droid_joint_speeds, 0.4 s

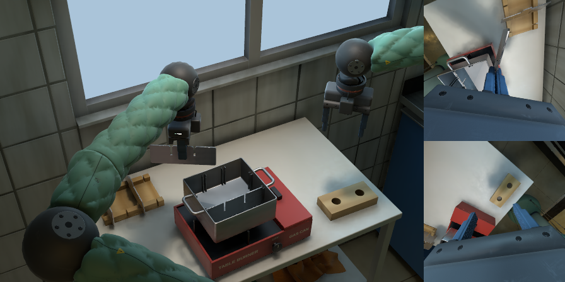R joints 132 30 -122 108 -57 73 -80, 705 -69 1063, 0 0 -100, -61 -79 0, 80. L joints 128 52 -121 102 111 -86 109, 765 338 1059, 0 0 -100, 91 -41 0, 2. Torso joints 538. Camera -254 630 1985, 72 -26 -64, -35 -94 -1

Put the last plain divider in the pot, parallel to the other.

[0.00, 0.00, 0.00, 0.00, 0.00, 0.00, 0.00, 0.28, 0.13, -0.08, -0.06, 0.34, 0.07, 0.13, 1.36, 1.00, 0.001]
